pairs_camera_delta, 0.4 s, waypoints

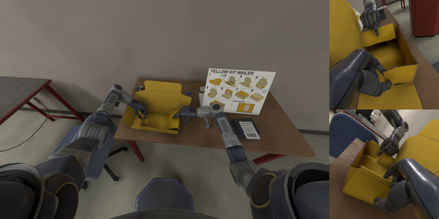R 91 70 716, -45 51 73, -86 -45 -22, 32, tips 15 15 124, 14 82 125, 6 43 74, -10 40 66, -21 39 59. L -142 55 739, 19 84 50, -98 15 12, 2, tips 15 -33 124, 16 -58 125, 6 -43 74, -10 -40 65, -21 -39 59. Base. Head 0 52. Camera 665, 0 -62 -78

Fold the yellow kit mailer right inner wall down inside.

R: position x=-1 y=+3 z=+4 rotation rx=-0.2 ry=+0.2 rz=-0.4 grip=-1 thumb thumb_x=+0 thumb_y=+0 thumb_z=+0 index index_x=+1 index_y=+0 index_z=+0 middle middle_x=+1 middle_y=+0 middle_z=+2 ring ring_x=+0 ring_y=+0 ring_z=+0 little little_x=+0 little_y=+0 little_z=-1 | L: position x=-1 y=+6 z=+6 rotation rx=-0.9 ry=-0.4 rz=+0.4 grip=-2 thumb thumb_x=+4 thumb_y=-36 thumb_z=-18 index index_x=+7 index_y=+34 index_z=-19 middle middle_x=+0 middle_y=+0 middle_z=-5 ring ring_x=+0 ring_y=+0 ring_z=-5 little little_x=+1 little_y=-1 little_z=-4 | base forward=+0 left=+0 turn_left=+0.0
